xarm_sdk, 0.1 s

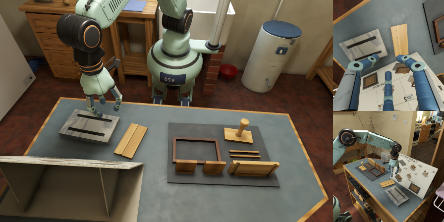R 514 -198 184, -3 4 -100, 82 58 0, 48, tips 0 -34 152, 27 15 152, -27 15 152. Base. Camera 944 25 655, -68 -4 -73, -9 100 3
arm.set_servo_cartesian([513.8, -198.5, 184.2, -180.0, -2.7, 125.4])
arm.set_gripper_position(285)
arm.move_thumb(0.0, -34.4, 151.7)
arm.move_index(26.7, 15.0, 151.6)
arm.move_middle(-26.6, 14.9, 151.9)
base.move(0.0, 0.0, 0.0)

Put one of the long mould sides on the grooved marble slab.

arm.set_servo_cartesian([515.3, -160.6, 172.2, -180.8, -1.3, 143.4])
arm.set_gripper_position(721)
arm.move_thumb(0.0, -65.3, 147.9)
arm.move_index(60.7, 34.6, 146.6)
arm.move_middle(-60.7, 34.5, 146.9)
base.move(-0.2, 0.2, 0.0)
